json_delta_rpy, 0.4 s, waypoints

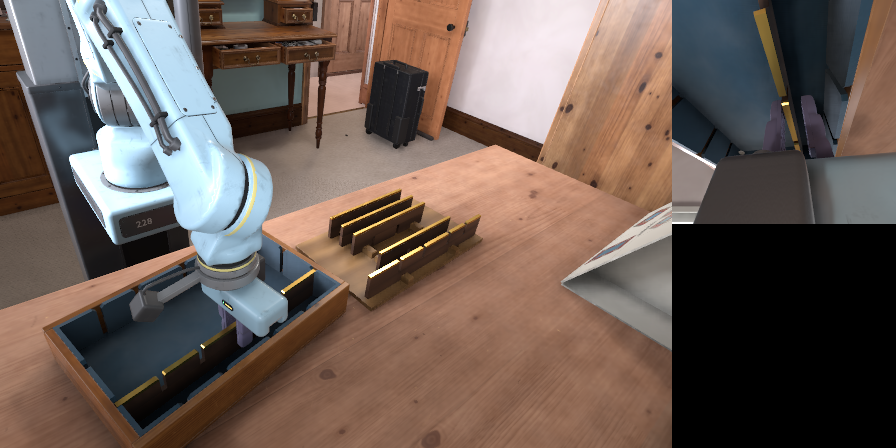R 599 -72 47, 0 0 -100, 98 19 0, 18. Camera 938 -234 460, -60 57 -56, 64 77 9

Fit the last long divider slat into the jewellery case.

{"arm": {"position": {"x": -1.9, "y": 18.3, "z": 45.1}, "rotation": {"roll": 0.0, "pitch": 0.0, "yaw": -0.5}}}
